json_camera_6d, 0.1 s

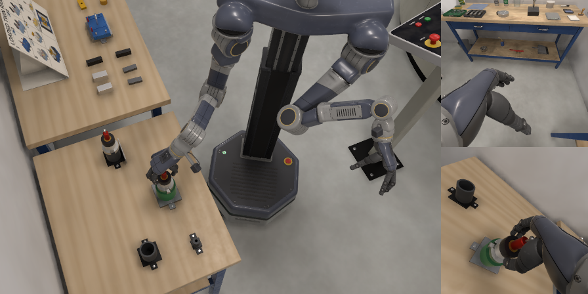R -201 106 1514, -6 48 88, -92 32 -24, 51, tips 15 14 125, 25 80 126, 6 79 126, -10 42 56, -22 42 51. L 473 103 1355, -47 69 55, -74 -65 19, 96, tips 15 12 123, 21 -106 124, 4 -106 125, -13 -107 122, -28 -104 102. Base. Camera 2366, 6 -47 -88
{"right": {"position": [-0.201, 0.106, 1.514], "rotation": [0.396, 0.817, -0.419, -0.916, 0.321, -0.240], "gripper": 0.051, "thumb": [0.015, 0.014, 0.125], "index": [0.025, 0.080, 0.126], "middle": [0.006, 0.079, 0.126], "ring": [-0.010, 0.042, 0.056], "little": [-0.022, 0.042, 0.051]}, "left": {"position": [0.473, 0.103, 1.355], "rotation": [-0.483, 0.315, -0.817, -0.737, -0.650, 0.185], "gripper": 0.096, "thumb": [0.015, 0.012, 0.123], "index": [0.021, -0.106, 0.124], "middle": [0.004, -0.106, 0.125], "ring": [-0.013, -0.107, 0.122], "little": [-0.028, -0.104, 0.102]}, "base": [0.000, 0.000, 0.000]}

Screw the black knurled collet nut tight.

{"right": {"position": [-0.202, 0.106, 1.515], "rotation": [0.441, 0.801, -0.405, -0.895, 0.362, -0.259], "gripper": 0.057, "thumb": [0.015, 0.011, 0.125], "index": [0.024, 0.082, 0.125], "middle": [0.006, 0.082, 0.125], "ring": [-0.010, 0.041, 0.062], "little": [-0.021, 0.039, 0.056]}, "left": {"position": [0.472, 0.103, 1.355], "rotation": [-0.483, 0.314, -0.817, -0.736, -0.651, 0.185], "gripper": 0.096, "thumb": [0.015, 0.012, 0.123], "index": [0.021, -0.106, 0.124], "middle": [0.004, -0.106, 0.125], "ring": [-0.013, -0.107, 0.122], "little": [-0.028, -0.104, 0.102]}, "base": [0.000, 0.000, 0.000]}
